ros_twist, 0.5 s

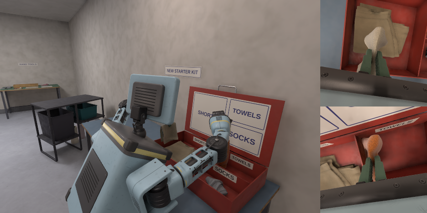R 716 -102 1047, 35 -1 -94, 1 -100 1, 8. L 498 219 1112, 41 -1 -91, -5 -100 -1, 11. Base. Camera -223 -668 1561, 56 78 -26, 81 -58 1

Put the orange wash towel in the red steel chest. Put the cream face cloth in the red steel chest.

right_twist: {linear: {x: 0.002, y: -0.054, z: -0.033}, angular: {x: 0.02, y: 0.00, z: 0.00}}
right_gripper: {position: 0.004}
left_twist: {linear: {x: 0.000, y: 0.000, z: 0.000}, angular: {x: 0.00, y: 0.00, z: 0.00}}
left_gripper: {position: 0.007}
cmd_vel: {linear: {x: 0.000, y: 0.000}, angular: {z: 0.000}}
